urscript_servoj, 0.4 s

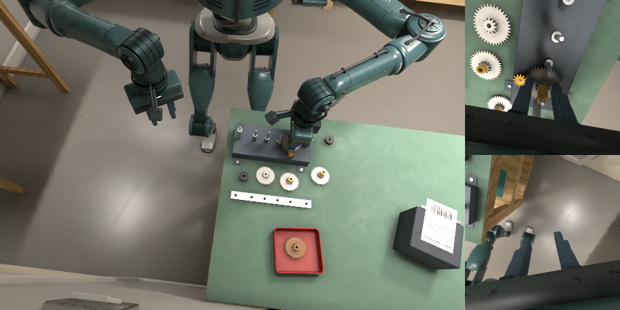R joints 98 41 -86 101 -83 98 -148, 460 -172 161, 1 0 -100, 48 -88 1, 37. L joints 91 43 -95 104 89 -85 -34, 454 176 59, 0 0 -100, -100 8 0, 29. Torso joints 367. Base. Camera 820 -14 735, -42 3 -91, -3 100 5
servoj([1.7046, 0.7225, -1.5008, 1.7609, -1.4511, 1.7049, -2.5905]) # right
rq_move(169) # right
servoj([1.5802, 0.7523, -1.6618, 1.8129, 1.5525, -1.4888, -0.5895]) # left
rq_move(187) # left
set_torso([0.367])
set_base([0.000, 0.000, 0.0000])

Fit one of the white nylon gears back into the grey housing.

servoj([1.6438, 0.7580, -1.6099, 1.8096, 1.6204, -1.5707, -0.6002]) # left
set_base([0.000, 0.000, 0.0003])
